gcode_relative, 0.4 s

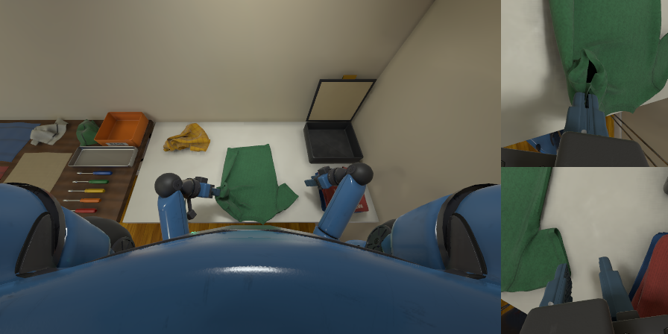R 377 -270 106, 26 36 -90, 53 -83 -18, 33. L 314 143 135, 20 -44 -87, -24 -89 40, 2. Base. Head 0 63. Camera 93 0 796, 46 0 -89, 0 -100 0

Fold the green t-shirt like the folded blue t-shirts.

T2 G91 G1 X1.8 Y-24.2 Z2.0 A5.2 B-1.8 C-4.5 S0.0
